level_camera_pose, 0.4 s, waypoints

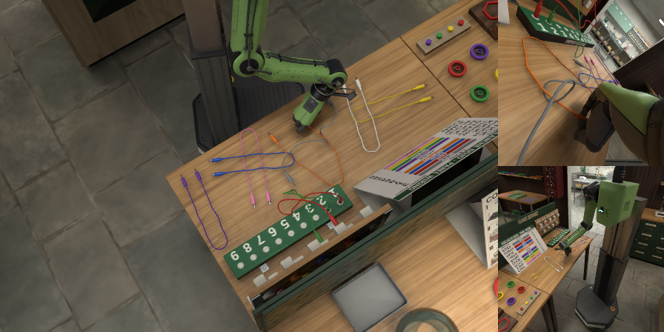R 81 1683 792, -14 98 11, -64 0 -77, 0, tips 18 38 105, 18 58 107, 6 44 66, -10 42 58. Base. Camera 2512, -5 93 36, 100 6 0
R520921448486598511436500423000t500500500i500500500m500500500r500500500 B500500500

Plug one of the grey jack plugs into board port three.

R520919448486598511437500423000t501505498i502492495m500501496r500500498
